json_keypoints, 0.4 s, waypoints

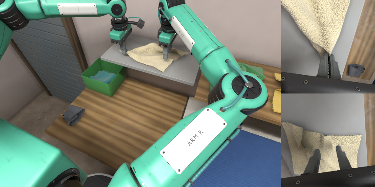R 708 -196 407, 11 -2 -99, -99 6 -11, 36. L 665 4 396, 9 -1 -100, -100 1 -9, 3. Base. Camera 119 -328 808, 60 27 -75, 41 -91 -1
{"right": {"points": [695.2, -194.1, 526.1, 736.3, -197.5, 410.0, 680.6, -194.3, 403.7]}, "left": {"points": [653.8, 5.5, 515.9, 653.6, 4.4, 395.4, 676.7, 4.1, 397.6]}, "base": [0.0, 0.0, 0.000]}

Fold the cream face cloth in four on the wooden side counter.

{"right": {"points": [663.0, -197.4, 524.1, 703.2, -203.3, 407.7, 647.7, -196.8, 401.8]}, "left": {"points": [653.7, 3.9, 516.2, 654.8, 3.6, 395.7, 675.5, 3.4, 397.7]}, "base": [-0.3, -0.1, 0.000]}
